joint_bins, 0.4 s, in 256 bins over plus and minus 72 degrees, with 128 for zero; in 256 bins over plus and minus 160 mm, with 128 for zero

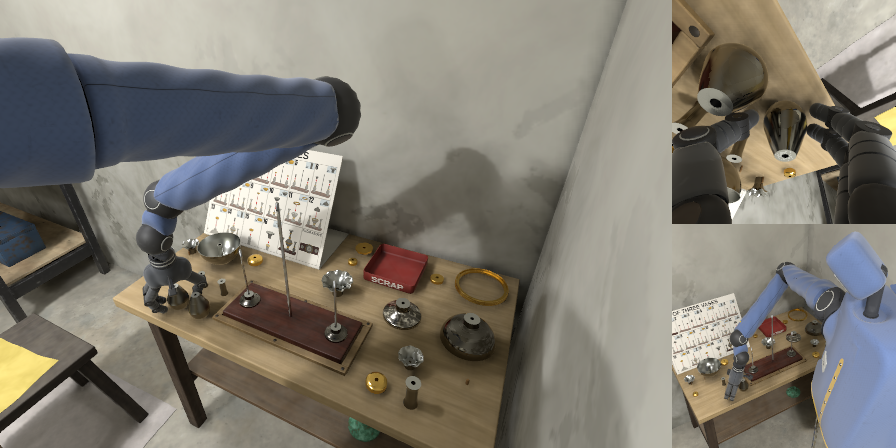R joints 41 77 -80 120 -47 -38 41, 517 -486 753, 27 -6 -96, 24 97 1, 65, tips 0 -45 176, 15 43 178, -15 43 178. Torso joints 807. Base. Camera -375 -378 1493, 67 -50 -54, -61 -79 -2

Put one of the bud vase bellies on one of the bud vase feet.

128 128 128 128 128 128 128 81 128 134 128 128 123 128 128 124 128 128 128 128 128
